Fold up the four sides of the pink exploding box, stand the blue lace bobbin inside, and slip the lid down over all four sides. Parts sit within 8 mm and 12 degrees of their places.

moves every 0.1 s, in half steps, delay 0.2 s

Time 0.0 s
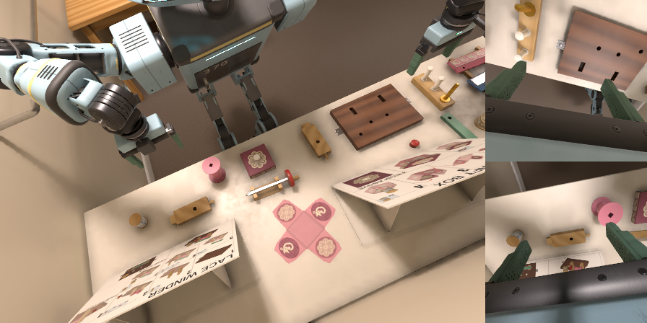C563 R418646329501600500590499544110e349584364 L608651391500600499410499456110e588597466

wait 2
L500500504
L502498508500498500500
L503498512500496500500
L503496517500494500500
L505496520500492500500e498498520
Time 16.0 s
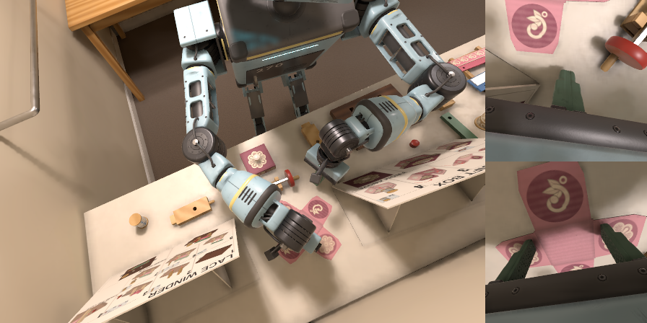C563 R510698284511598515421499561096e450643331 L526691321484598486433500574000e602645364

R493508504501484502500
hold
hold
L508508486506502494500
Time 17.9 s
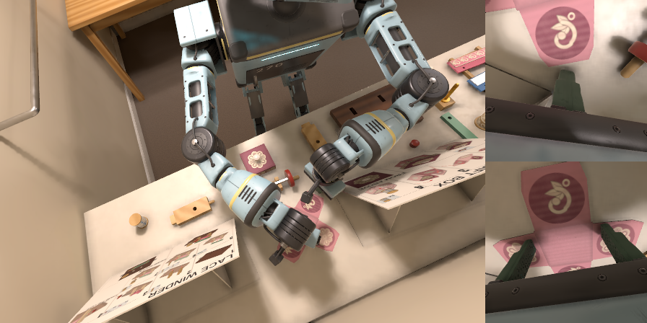C563 R508698286508598517410500544096e449643331 L528697316502600503442499581000e590644360

L493494488
L494482490496500505500
L494472490493500509500
L492468486486500515500
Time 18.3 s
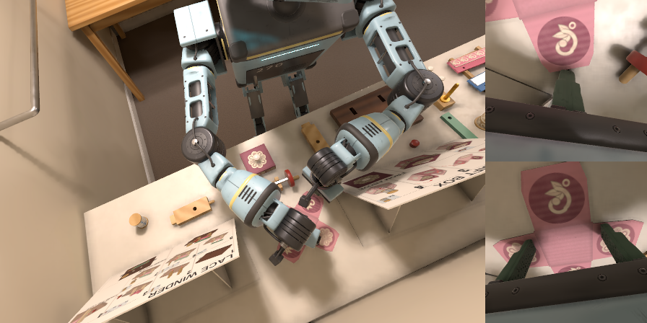C563 R508698285507598516410500544096e449643331 L527696314502600504441498581000e587643359

L489468481478498522500e540492509
L484470472474488527500
L480474470477476528500
L475482461477468528500
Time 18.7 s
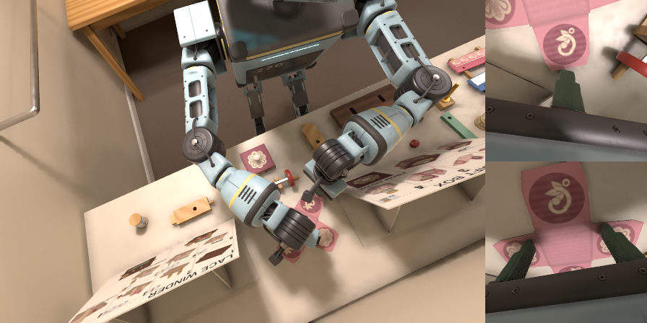C563 R508698285507598516410500544096e449643331 L525690312492600495441500581000e592641360

L471494454476464526500
L467504448474464522500
L466512446473468521500
L470522448475474517500
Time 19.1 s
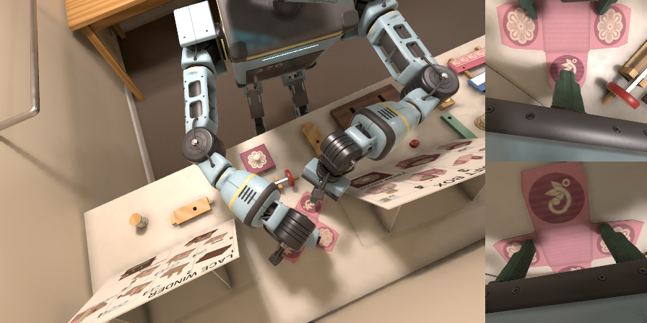C563 R508698285507598516410500544096e449643331 L520686304477594473425500566000e596644362

L475532457478482513500
L482534469486492508500
L488532479e486512499
L496520489
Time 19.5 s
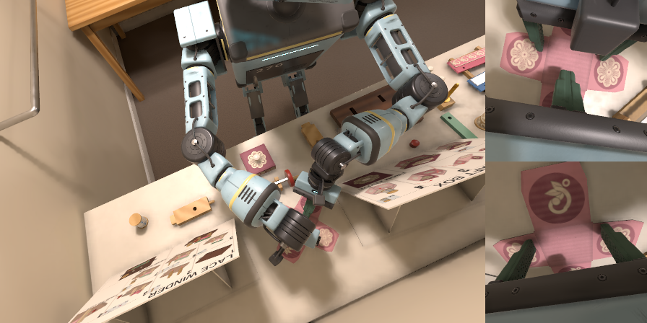C563 R508698285507598516410500544096e449643331 L514690293473583452413500549000e593651362

L500508496
hold
hold
L514464524
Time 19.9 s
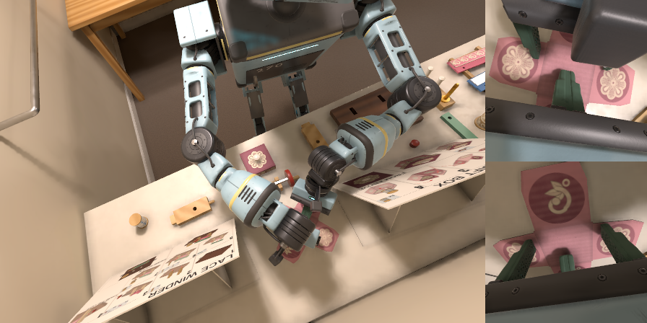C563 R508698285507598516410500544096e449643331 L512694290472582450413500549000e591652362

L527434549502502499500
L535444556505510497500
L536474558512520493500
L540496565520532486500
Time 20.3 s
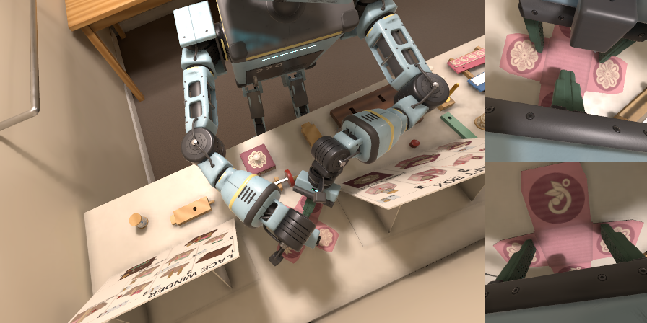C563 R508698285507598516410500544096e449643331 L515687296472582450413500549000e596650363

L544510571525540479500
L544520567531540470500e512470500
L538526557537534464500
L522518534524520474500
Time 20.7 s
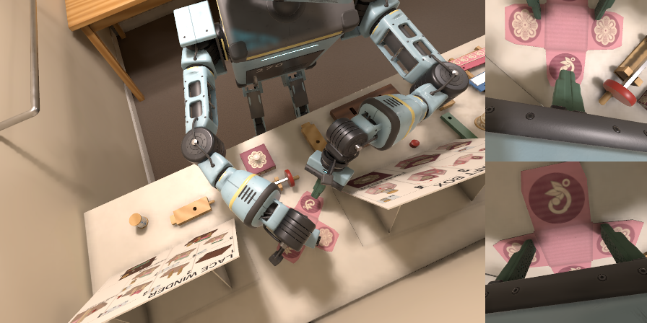C563 R508698285507598516410500544096e449643331 L523684310472590467426501567000e605646366

L507508512510508489500
hold
hold
hold
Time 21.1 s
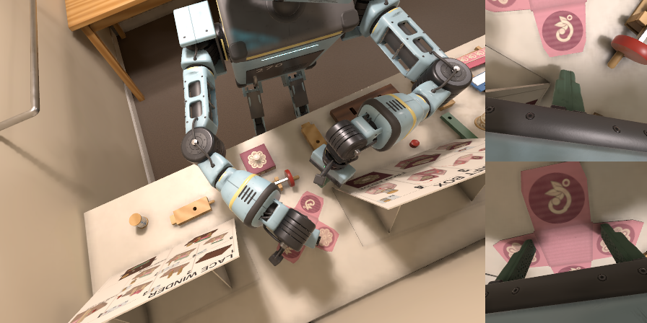C563 R508698285507598516410500544096e449643331 L528688318484598487438501578000e603642365

hold
L501502497
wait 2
L499502498
hold
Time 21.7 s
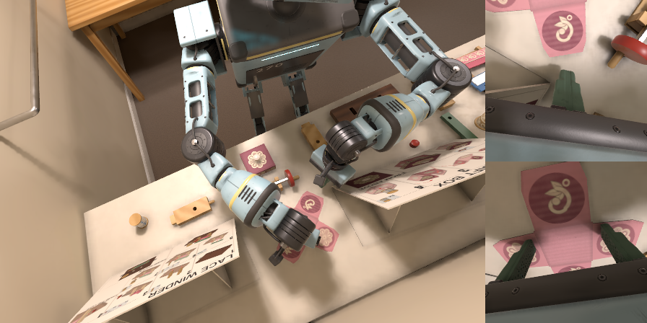C563 R508698285507598516410500544096e449643331 L528688318484598487438500578000e603642364

L500506500502502499500
L501526497514506487500
L500546496524510474500
L497544495521508476500
L497532495513504483500
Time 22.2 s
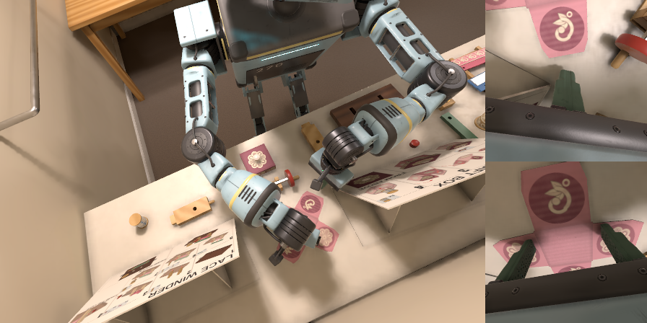C563 R508698285507598516410500544096e449643331 L528692317490599494440499580000e600642363

L494516485
L489506477
L490502478
L493496488
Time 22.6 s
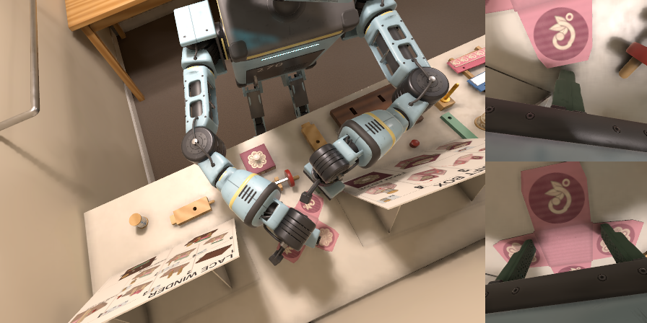C563 R508698286507598516410500544096e449643331 L527697316501600503442498582000e589643360

L494484490498498504500
L493472488493500509500
L491468484486500515500
L489468481478498522500
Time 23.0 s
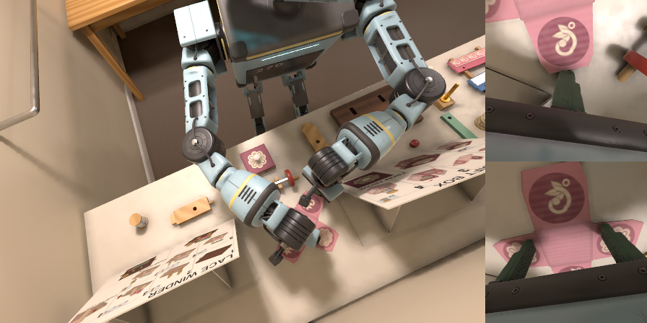C563 R508698285507598516410500544096e449643331 L526694314500600504442497581000e587642359

L485468474476488526500e542496512
L479474468475476529500e534500510
L473484458475468529500
L469496451474464527500
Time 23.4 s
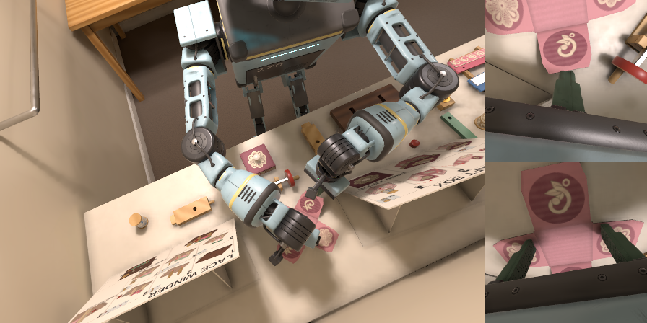C563 R508698285507598516410500544096e449643331 L524687310485598488437500578000e594641361

L467504448475464524500
L466510446474466520500
L469520451475474517500
L473528458479484515500
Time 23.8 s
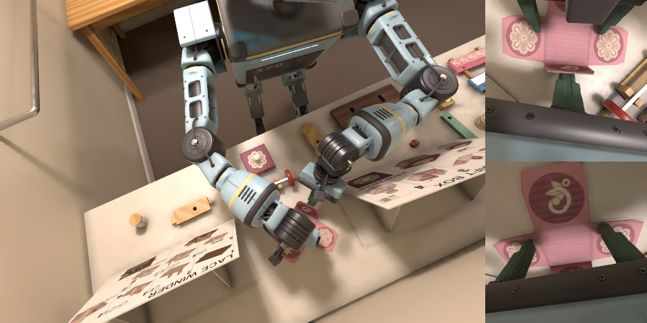C563 R508698285507598516410500544096e449643331 L517687300474590465419500559000e596644362

L484534468486492508500
L488532479
L494520490
L500508496
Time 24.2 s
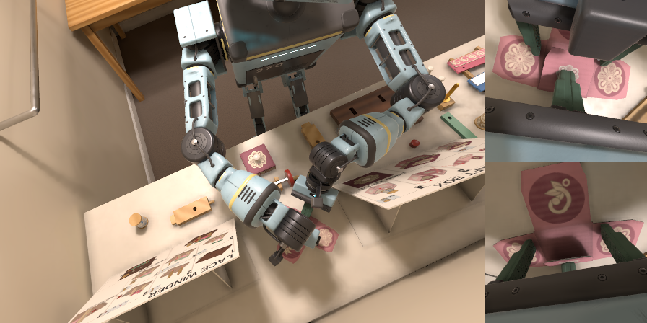C563 R508698285507598516410500544096e449643331 L512693291472582450413500549000e592651362

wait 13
L502502499
L505490504
R500512504 L510474513
R500498504 L518458527e530476503
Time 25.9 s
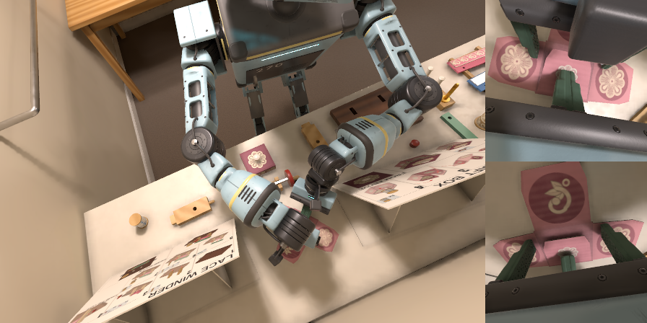C563 R508698285507598516410500544096e449643331 L512694291472582450413500549000e591652362

R500482504503500501484 L522454538500502500500e542472508
R501458502501508502500 L527466547505510497500
R502440503499518503464e494468497 L534480554512520493500
R501436506498538504500e484464496 L540496565520532486500
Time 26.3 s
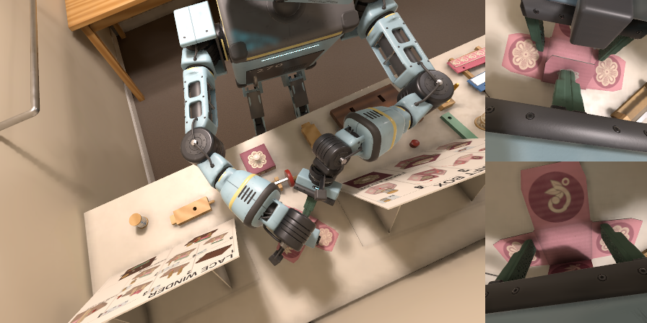C563 R508697286507598517410499544096e449642331 L515686296471582450413500550000e597648363

R502438511499558505473e477466497 L542510572526540480500
R504450519500576507500 L529520573532532472500
R508462525498586508490 L513526566535520465500
R509478532497590506500 L501518541523510475500
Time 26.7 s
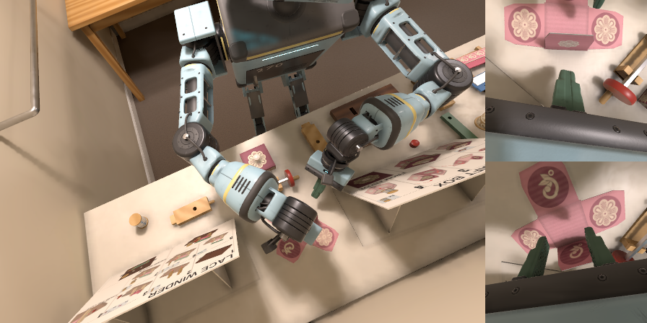C563 R509682287509599513431497572040e444634330 L525685312472592471428500570000e605643366

R511490538498590504500 L499508514510504489500
R513502539499590503500e476504502
R512512537500590500500e482508501
R510520529499582498500e485514502
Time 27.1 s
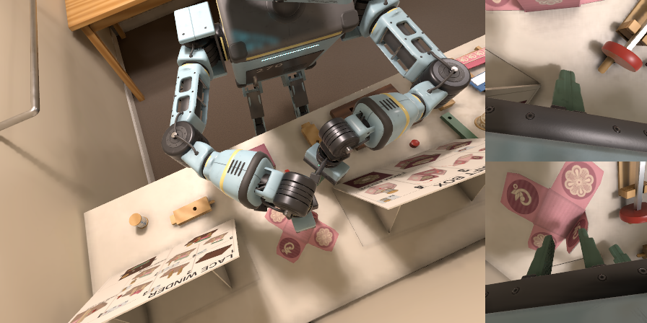C563 R510678294509599505483497599036e439634330 L525688319484598486433500574000e601641364

R506526518499566498500e488516503
R502530508501544497500e494518501
R501532502502520499500e497516502
R500524500500504500464
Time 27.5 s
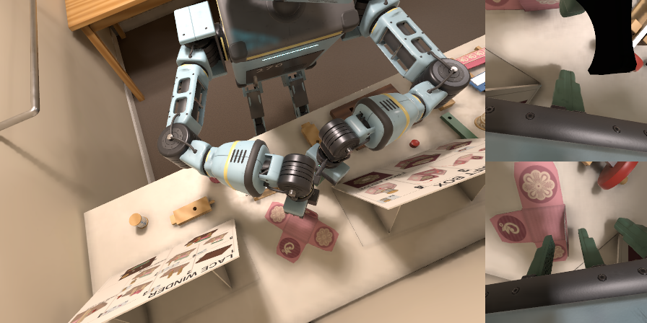C563 R513681300510599498542498591036e436636331 L525688319484598486433500574000e601641364

R500510500500500500500
hold
R500500500
hold
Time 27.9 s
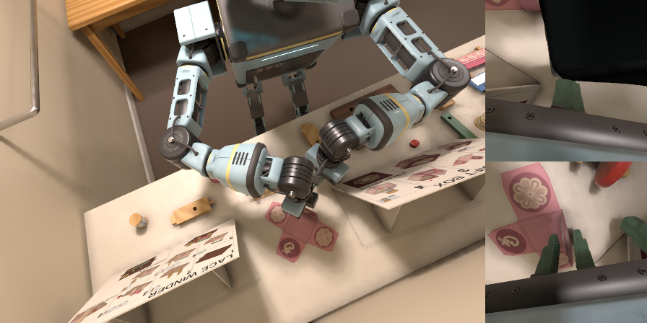C563 R513686300511599497550497586014e435639331 L525688319484598486433500574000e601641364

hold
R496500500500490500500
R485500502500470500500
R475500501500448500500
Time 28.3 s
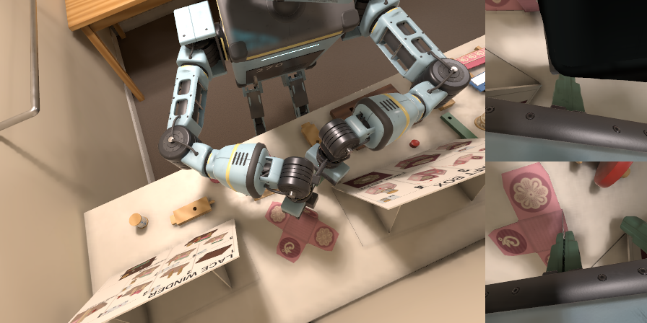C563 R513686300511599497550497586000e435639331 L525688319484598486433500574000e601641364

R468500498500430500500
R468500493501420502500
R472498488501416502500e491490501
R475500485501416502500e499488498
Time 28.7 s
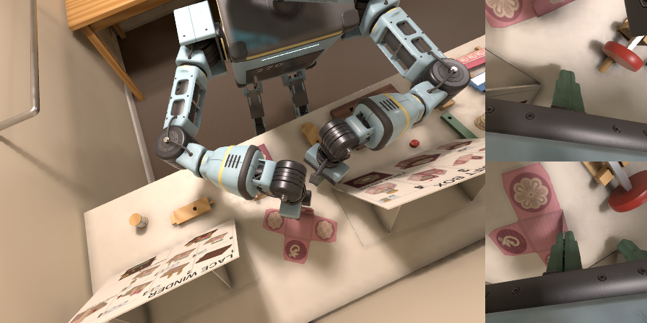C563 R508686300511599501516497599000e432639331 L525688319484598486433500574000e601641364

R478500478500414500500e508494498
R483500475500414500500e515496498
R487500473498414501500e519488496
R490500476498424501500
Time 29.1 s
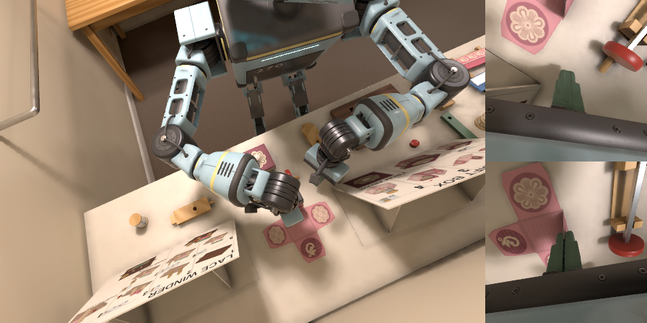C563 R502686297508599508454497589000e431638331 L525688319484598486433500574000e601641363

R495498480498440501500
R496500486498460501500
hold
R500500500500496500500
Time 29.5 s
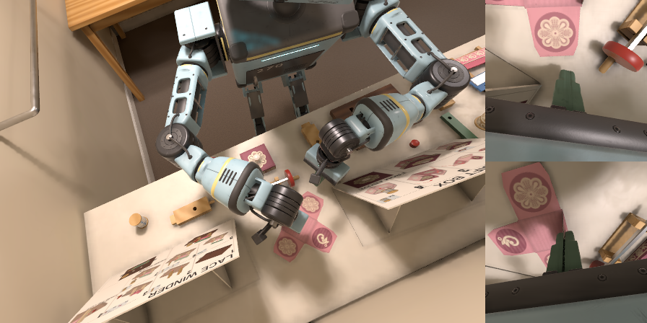C563 R500686291503599510414497550001e435636331 L525688319484598486433500574000e601641363

R500500500
hold
hold
hold
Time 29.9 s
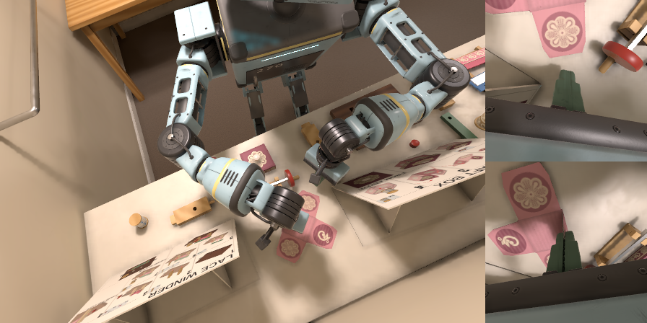C563 R500686291502599511410497543000e436636330 L525688319484598486433500574000e601641363

hold
L499500503
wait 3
L501524497514504487500
L501548495527508475500
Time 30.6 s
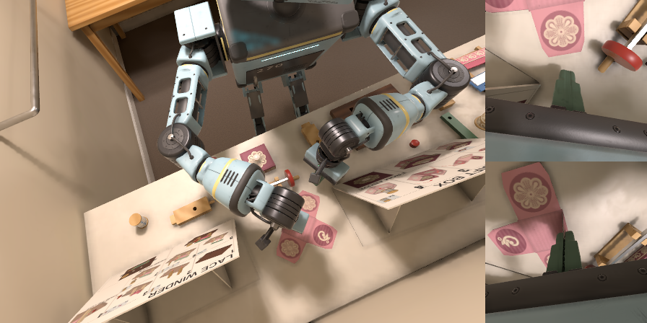C563 R500686291502599510410497543000e436636330 L525688320484598486433500574000e601641363

L497546495524506477500
L497530495514502485500
L494514485
L490506476501500497500
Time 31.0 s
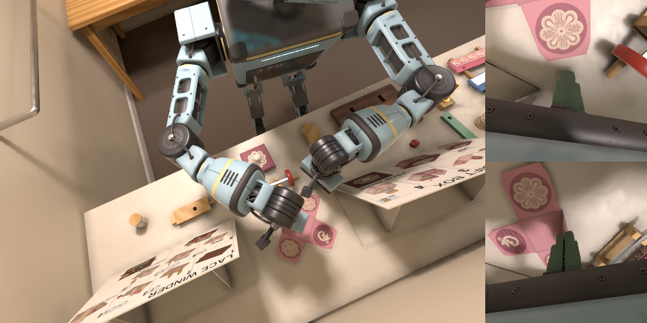C563 R500686291502599511410497543000e436636330 L525696319497600501436498577000e592642360

L489500477
L494494485
L495482491498500504500
L496472493492500507500
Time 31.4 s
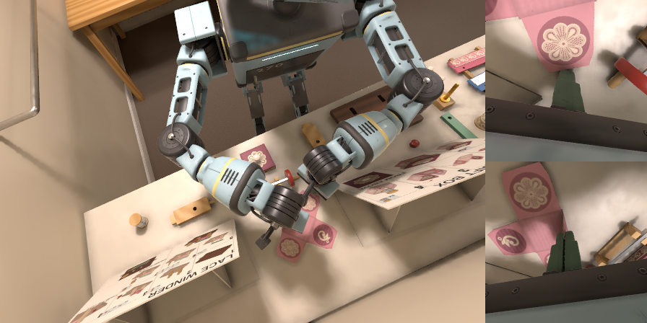C563 R500686291501599510410497543001e436636330 L524697316501600504436498577000e586642359

L493466488485500514500e529482506
L492466482477498520500
L489468477475488524500
L484472472474476527500
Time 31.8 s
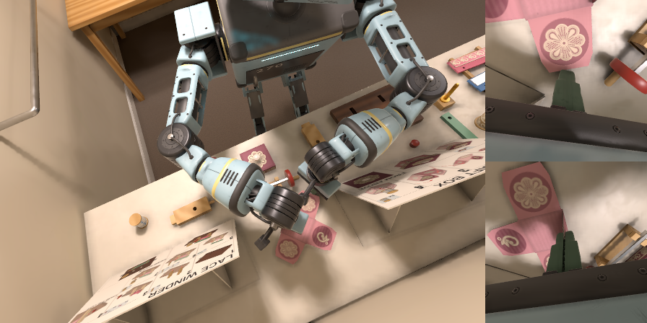C563 R499686290501600509410497544001e436636330 L523692314496600499436498577000e588639359

L477482460471468526500
R504502502 L472494452472464523500
L470504445471464522500
L469510444472468519500
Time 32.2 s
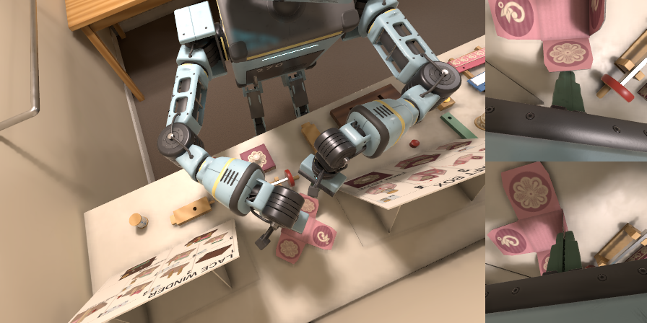C563 R500686290501600510410497544000e436636331 L519686308481596478425500566000e595640361

L472520449475476517500
L476528456478484513500
L484532468485492506500e487522501
L490530478e486512499
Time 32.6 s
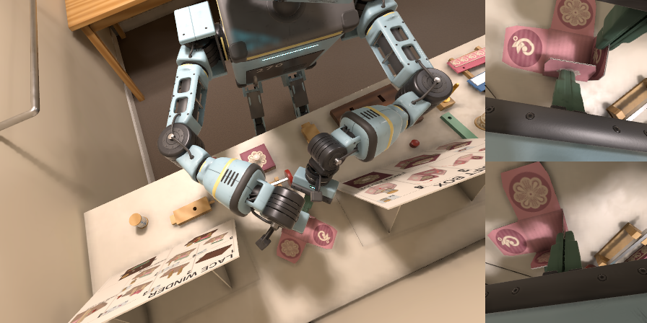C563 R500686291502599510410497543000e436636330 L513688296476586454411500546000e592646361

L496520489498500501500
hold
hold
hold
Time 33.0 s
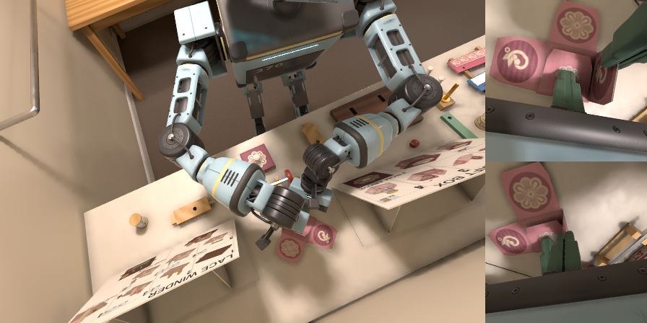C563 R500686291502599510410497543000e436636331 L511694291475582448410500543000e590649361

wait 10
L501502502
L504490507
R500500500500500500528 L509474516
L514458529
L519454540502502499500
